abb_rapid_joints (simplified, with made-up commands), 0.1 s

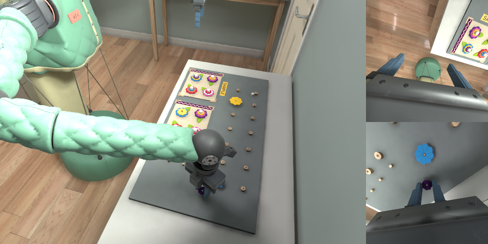R joints 103 64 -116 82 -83 76 -40, 820 -619 45, 0 0 -100, 83 -56 0, 26. L joints 94 49 -84 118 -84 96 -111, 668 176 208, 0 0 -100, 0 -100 0, 110. Torso joints 581. Camera 839 -1006 739, -14 68 -72, 98 21 0
T_ROB_R: MoveAbsJ [102.6,64.4,-115.6,82.4,-82.8,76.0,-39.9], v10, fine, tool0;
T_ROB_R: g_MoveTo 25.6;
T_ROB_L: MoveAbsJ [93.9,49.5,-84.0,118.4,-83.9,96.4,-110.5], v10, fine, tool0;
T_ROB_L: g_MoveTo 110.0;
Set_torso [581.0];

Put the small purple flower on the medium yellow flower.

T_ROB_R: MoveAbsJ [104.6,64.7,-116.5,85.9,-82.9,76.6,-37.5], v150, fine, tool0;
T_ROB_R: g_MoveTo 24.4;
T_ROB_L: MoveAbsJ [94.0,49.5,-84.0,118.4,-83.9,96.5,-110.6], v30, fine, tool0;
Set_torso [580.0];
